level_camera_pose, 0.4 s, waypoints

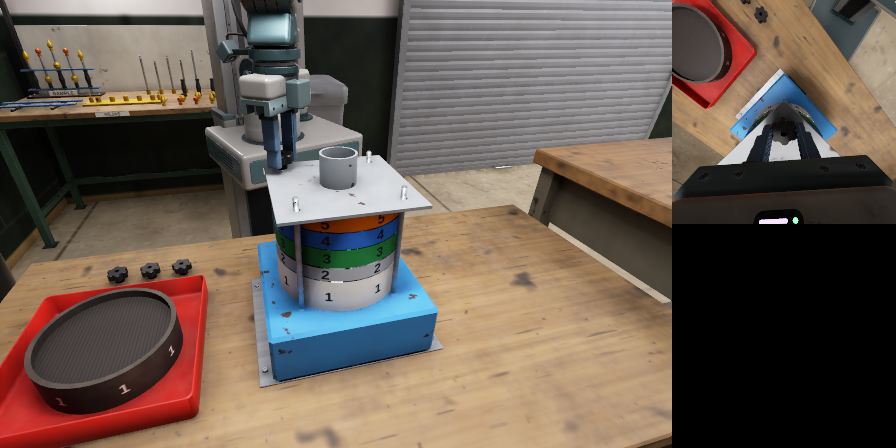R -82 187 537, 0 100 0, 43 0 90, 33. Base. Camera 461, 0 50 87, 100 -1 0
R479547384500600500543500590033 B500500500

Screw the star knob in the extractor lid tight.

R479547384499600500588501547000
